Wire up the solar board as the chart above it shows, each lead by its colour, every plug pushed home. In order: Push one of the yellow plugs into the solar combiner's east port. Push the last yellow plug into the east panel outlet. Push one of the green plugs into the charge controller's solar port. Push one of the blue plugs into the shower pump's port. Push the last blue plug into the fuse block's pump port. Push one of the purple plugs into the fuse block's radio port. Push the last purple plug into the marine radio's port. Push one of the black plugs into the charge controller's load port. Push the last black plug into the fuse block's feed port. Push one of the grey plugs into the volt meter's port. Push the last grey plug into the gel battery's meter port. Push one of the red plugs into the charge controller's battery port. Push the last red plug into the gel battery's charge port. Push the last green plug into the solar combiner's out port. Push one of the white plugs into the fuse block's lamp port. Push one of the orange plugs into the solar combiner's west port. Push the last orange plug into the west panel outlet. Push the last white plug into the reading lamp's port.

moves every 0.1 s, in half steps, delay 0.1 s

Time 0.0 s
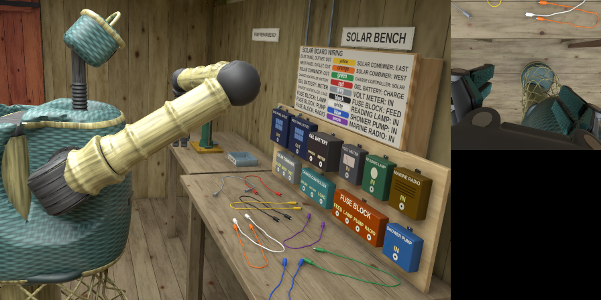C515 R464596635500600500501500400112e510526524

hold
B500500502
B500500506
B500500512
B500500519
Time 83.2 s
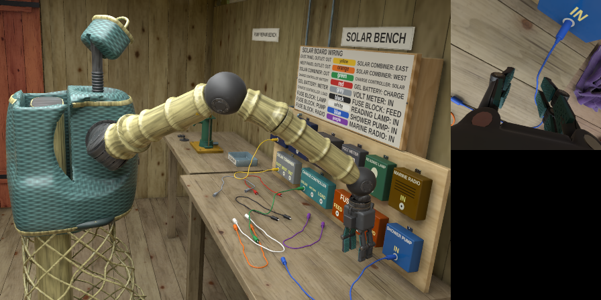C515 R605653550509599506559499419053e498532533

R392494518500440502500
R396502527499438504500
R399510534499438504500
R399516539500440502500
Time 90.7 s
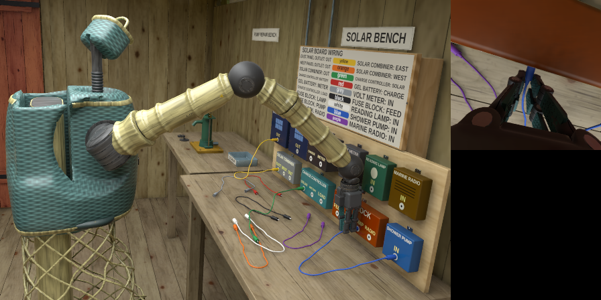C515 R619658603509600503530500405014e518529587

hold
hold
R509498504
R512498503
hold
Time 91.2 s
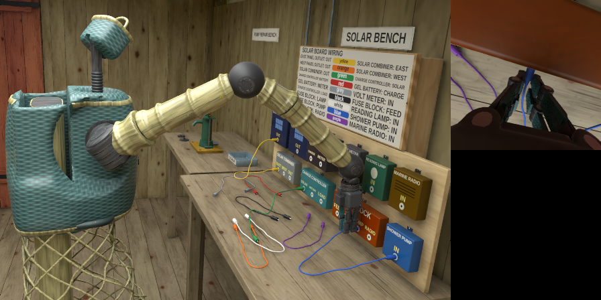C515 R619658603509600503531500405013e518530587

R512498503
R508498502
R502498500
R500498500
R498498500
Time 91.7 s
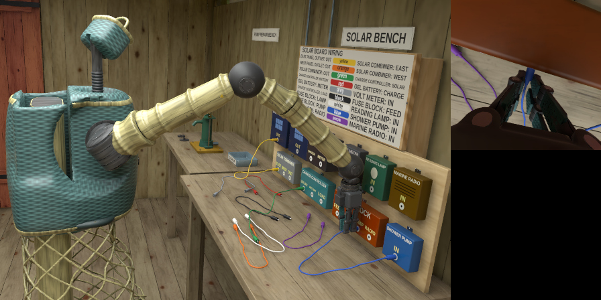C515 R619658603509600503531500405013e518529587

R497498497
hold
hold
R499498498500502500540
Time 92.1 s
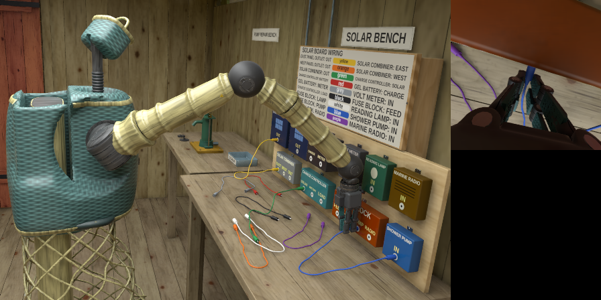C515 R619658603510599503531500405013e518529586

hold
hold
R498498501
R499498506
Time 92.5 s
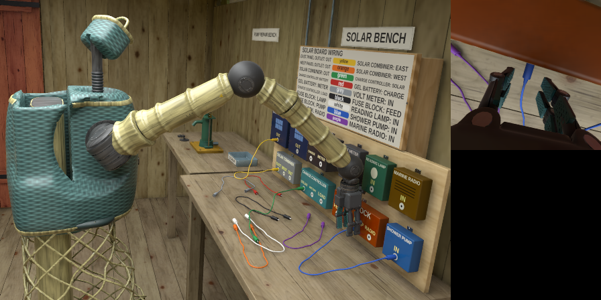C515 R619658602510599503530500405053e518529586

hold
R482494499
R453484490
R428474492500498500500
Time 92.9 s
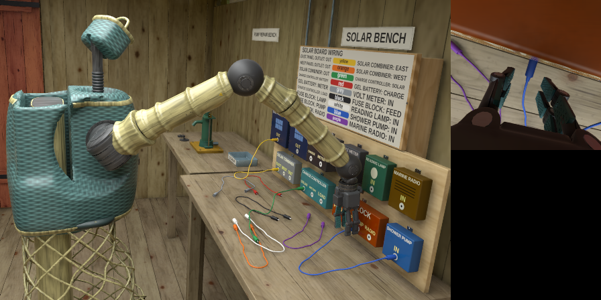C515 R616658603510599503530500405054e517527586

R413470503498492500500
R410472521498484501500e452436500
R414476538500478502500e455444505
R424480557500476502500e464456512
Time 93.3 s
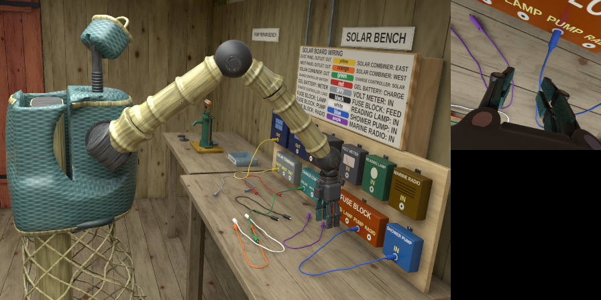C515 R596651606510599504540499408054e504511584

R438484575500476502500e476468523
R454488585500476502500
R466494593500476502500
R474496595500476502500
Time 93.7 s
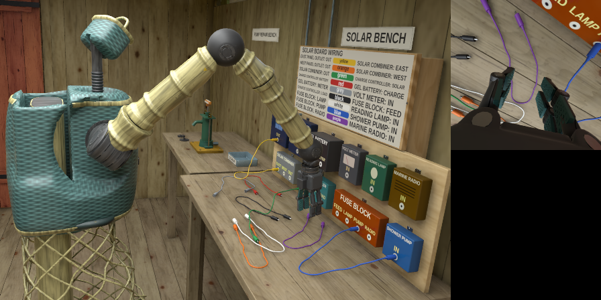C515 R585649624509599505556499417054e500505591

R481500598500476502500
R489508600501476502500
R495518600502476500500
R508528593500476500500
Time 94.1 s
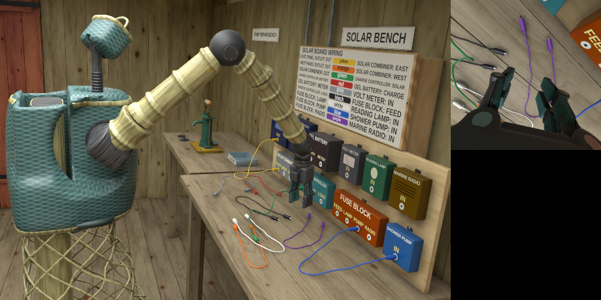C515 R582650643507600506569500428054e502506598

R520540585500476500500
R531548572502476500500
R541554552502478500500
R541550533500484500500
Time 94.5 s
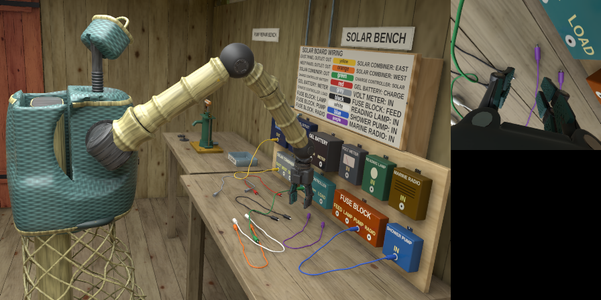C515 R588661662505600507582500443054e513520609

R534540521500488498500
R522524512502492499500e522534493
R508510502e511516488
Re501504494
